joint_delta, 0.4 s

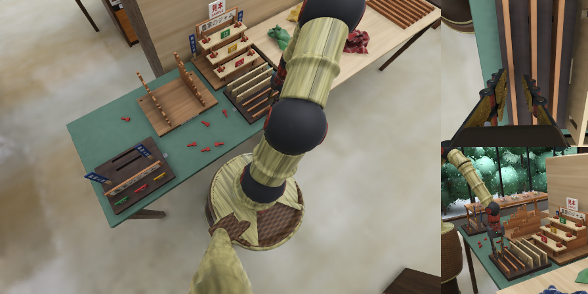R joints 53 19 38 92 1 31 -143, 354 -421 58, 0 2 -100, 100 -3 0, 28. Torso joints 244. Base. Camera 21 153 908, 30 -20 -93, -57 -82 0

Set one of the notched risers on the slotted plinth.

R509503501497491493484500 B500500500
